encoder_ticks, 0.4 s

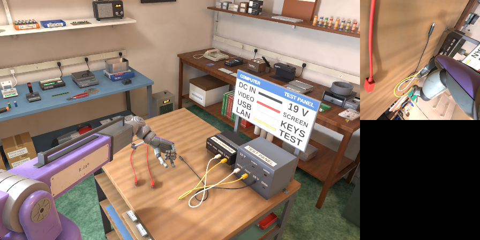R joints -12 77 139 -58 -89 10, 625 -61 79, -53 -76 -37, 84 -40 -38, 7, tips 15 29 122, 16 66 123, 7 36 87, -8 31 78, -18 32 70. Torso joints 702. Base. Camera -114 -554 825, 74 45 -50, 53 -85 2
1909,2920,139,1389,1040,2158,7,15,29,122,16,66,123,7,36,87,-8,31,78,-18,32,70,702,0,0,2048

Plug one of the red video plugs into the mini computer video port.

1884,2926,97,1444,980,2522,7,15,29,122,15,67,123,7,36,87,-8,31,77,-18,33,70,702,0,0,2048
